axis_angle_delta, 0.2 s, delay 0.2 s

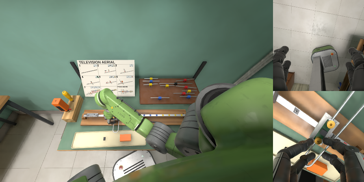R 389 -8 80, -6 -1 -100, 21 -98 0, 20, tips 18 -18 147, 18 18 146, -18 15 146, -18 -15 145. L 19 541 134, 0 0 -100, 96 -28 0, 126, tips 18 74 147, 18 -74 147, -18 -74 147, -18 74 147. Base. Head -25 55. Camera 96 -29 772, 52 -24 -82, -42 -91 0

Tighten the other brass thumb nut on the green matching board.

right position: 0.0 -0.1 0.0; rotation: -0.01 0.06 1.00 1.2; gripper: 1.3; thumb: 0.0 0.5 0.0; index: 0.0 -0.4 0.0; middle: 0.0 -0.2 0.1; ring: 0.0 0.2 0.1
base: 0.0 0.0 0.0
